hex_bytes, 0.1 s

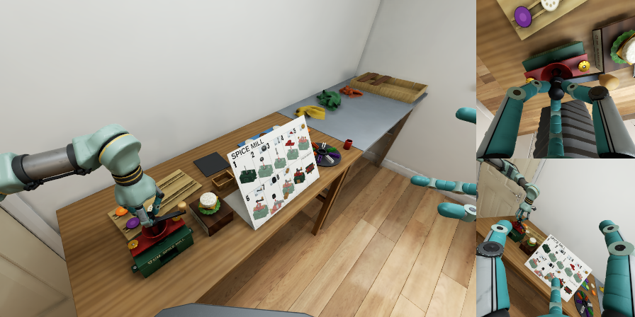R 314 208 229, -86 7 50, 50 -9 86, 142, tips 0 -82 147, 71 41 147, -71 41 147. L -251 481 335, 0 100 0, 60 0 80, 20, tips 0 19 146, 15 -9 146, -16 -9 147. Base. Camera 670, 0 63 77, 100 0 0

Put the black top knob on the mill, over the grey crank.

8008008008008008000008008008008008008008008008007FD7FF81D800800800F61800800800800800800800800800800800800
